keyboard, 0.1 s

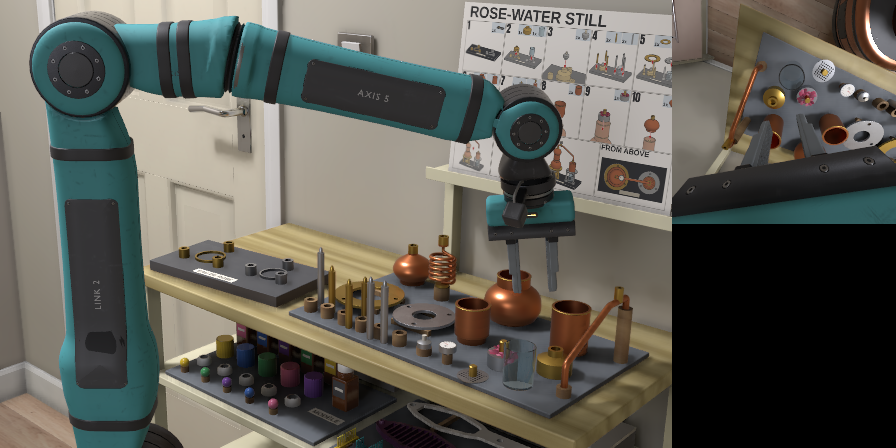R 268 457 1222, 14 99 8, -98 12 16, 35. Camera 598, 0 29 96, 100 0 0

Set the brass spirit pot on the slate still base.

> d5 f8 k1 q1 j1
